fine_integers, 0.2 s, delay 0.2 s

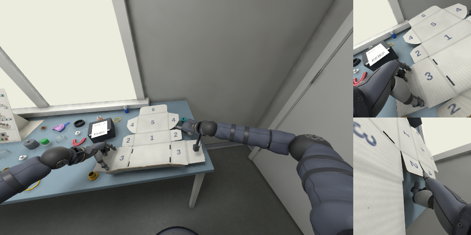R 614 -137 12, 45 -19 -87, 57 82 11, 0, tips 30 83 87, 27 146 94, 5 41 64, -10 37 59, -21 38 55. L 483 286 15, -2 -31 -95, -100 5 0, 63, tips 16 6 124, 15 -100 125, 6 -43 74, -10 -41 66, -22 -40 59. Base. Camera 129 -12 551, 76 -8 -65, -10 -99 0
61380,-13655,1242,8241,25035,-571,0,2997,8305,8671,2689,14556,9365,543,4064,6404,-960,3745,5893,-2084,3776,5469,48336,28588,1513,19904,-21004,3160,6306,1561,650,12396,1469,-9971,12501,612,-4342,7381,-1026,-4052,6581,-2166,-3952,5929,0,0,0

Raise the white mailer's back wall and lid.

62456,-12085,881,7015,26668,2338,0,2993,8332,8676,2641,14210,9778,546,4057,6404,-982,3775,5937,-2056,3798,5569,48077,28584,-1094,19890,-21075,3213,4804,580,-960,12499,1567,-9256,12649,614,-4345,7390,-1044,-4057,6556,-2103,-3962,5870,1,0,-4
